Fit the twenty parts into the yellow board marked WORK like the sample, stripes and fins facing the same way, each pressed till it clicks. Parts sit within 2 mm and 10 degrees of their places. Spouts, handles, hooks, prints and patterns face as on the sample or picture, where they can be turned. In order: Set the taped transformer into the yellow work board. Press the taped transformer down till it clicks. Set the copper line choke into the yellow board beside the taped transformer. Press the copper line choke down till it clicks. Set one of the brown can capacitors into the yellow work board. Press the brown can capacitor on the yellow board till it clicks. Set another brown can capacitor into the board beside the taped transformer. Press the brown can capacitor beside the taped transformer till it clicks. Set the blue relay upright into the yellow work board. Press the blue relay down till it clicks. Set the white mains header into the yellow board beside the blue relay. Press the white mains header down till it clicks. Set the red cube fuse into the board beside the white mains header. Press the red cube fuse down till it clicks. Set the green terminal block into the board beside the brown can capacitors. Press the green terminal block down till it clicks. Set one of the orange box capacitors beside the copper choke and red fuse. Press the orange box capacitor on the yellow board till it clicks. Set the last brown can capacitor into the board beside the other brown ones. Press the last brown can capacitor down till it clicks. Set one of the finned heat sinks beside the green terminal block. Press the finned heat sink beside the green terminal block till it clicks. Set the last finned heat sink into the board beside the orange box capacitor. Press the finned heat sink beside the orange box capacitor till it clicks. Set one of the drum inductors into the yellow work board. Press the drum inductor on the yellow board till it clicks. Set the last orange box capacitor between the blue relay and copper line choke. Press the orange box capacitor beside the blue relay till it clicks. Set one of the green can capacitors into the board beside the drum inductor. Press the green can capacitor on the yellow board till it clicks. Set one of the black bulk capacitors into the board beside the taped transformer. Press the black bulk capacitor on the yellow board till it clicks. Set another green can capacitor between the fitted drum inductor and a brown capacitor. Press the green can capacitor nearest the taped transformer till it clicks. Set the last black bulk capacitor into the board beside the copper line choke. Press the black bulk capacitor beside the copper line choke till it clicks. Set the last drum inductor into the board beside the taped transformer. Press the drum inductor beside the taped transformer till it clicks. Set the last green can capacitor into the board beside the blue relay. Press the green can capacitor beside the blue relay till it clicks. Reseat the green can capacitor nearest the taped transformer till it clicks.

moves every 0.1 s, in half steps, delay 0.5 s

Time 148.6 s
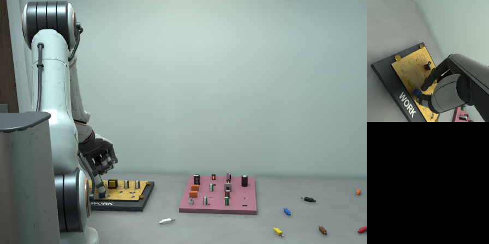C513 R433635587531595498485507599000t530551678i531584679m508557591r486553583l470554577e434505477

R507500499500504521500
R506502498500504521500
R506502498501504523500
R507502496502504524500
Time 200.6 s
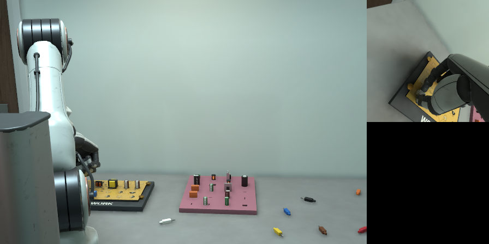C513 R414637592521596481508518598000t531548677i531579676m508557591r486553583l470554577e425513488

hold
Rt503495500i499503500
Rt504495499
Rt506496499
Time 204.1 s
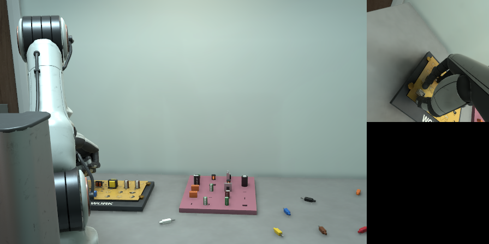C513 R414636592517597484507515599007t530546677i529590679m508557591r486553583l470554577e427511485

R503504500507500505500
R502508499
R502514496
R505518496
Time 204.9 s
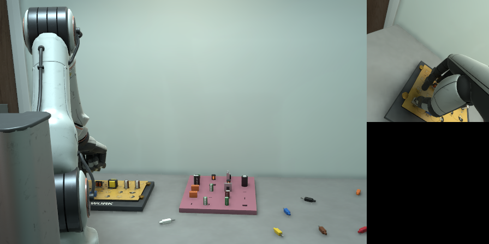C513 R415635596499600503508497600005t529545677i530586678m508557591r486553583l470554577e432508481

Rt501492504
hold
Rt500485504
Rt499479504
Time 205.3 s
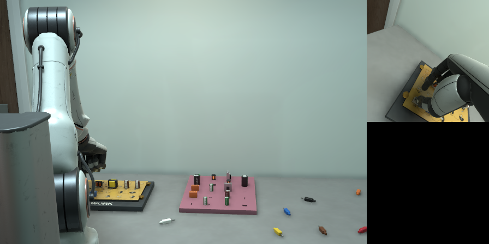C513 R415636595498600503508497600001t529549676i530586678m508557591r486553583l470554577e432508482

Rt499474504
R506536495t498470504
R506522495t498468503
R513502494t498468503
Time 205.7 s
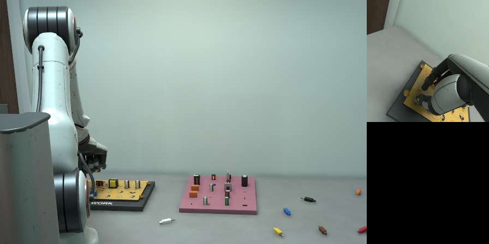C513 R415636595498600504508496600000t529551676i530586678m508557591r486553583l470554577e432508482

R526476497t498468503
R550446513503500495500t502504500
R577448517500502494500t503522498
R594470518499502496500t503525498
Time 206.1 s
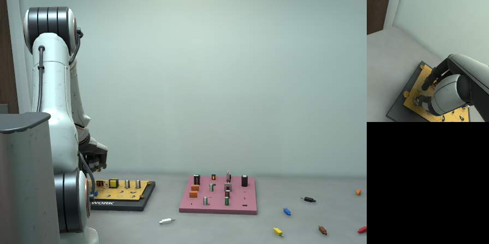C513 R415635596498600503508497600002t528548677i530586678m508557591r486553583l470554577e432508481

R603480520500502494500t501516498
R605488519499502493500
R606494521499504493500t500503499
R607494522499504493500
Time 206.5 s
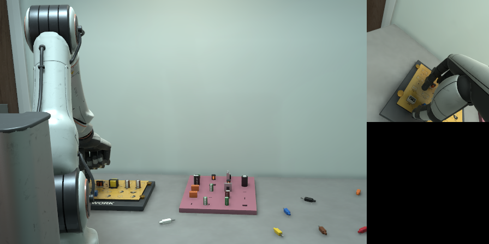C513 R423630597501600502508498600027t527524680i530586678m508557591r486553583l470554577e435506479

R605496519499502493500
R606496521501502492500
R608498519
R606498521500502494500
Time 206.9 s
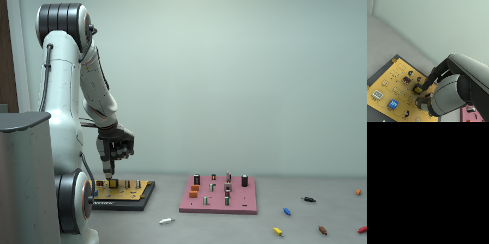C513 R445626602505600501510499600006t529544678i530586678m508557591r486553583l470554577e442507481

R603498520499504493500
R607498522501504492500
R606496521501502492500
R606496521501502492500
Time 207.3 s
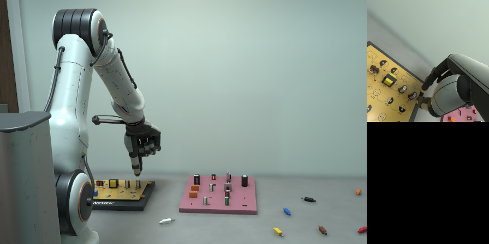C513 R469626607509600500511499599005t529546677i530586678m508557591r486553583l470554577e449511485

R603496520499504493500
R603498520499504493500
R605498522501502492500
R603498520502502493500
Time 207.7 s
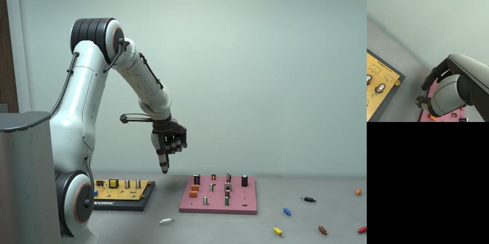C513 R492625612514599499513499599005t529546677i530586678m508557591r486553583l470554577e458516491

R606498521502502493500
R600502520501502492500
R599506521501502492500
R589512519500502494500
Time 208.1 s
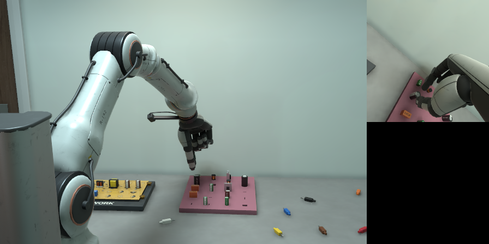C513 R515625616518598497515500599005t529546677i530586678m508557591r486553583l470554577e467525497

R575518515500502494500
R560524512500502494500
R542528509
R524526506502502496500
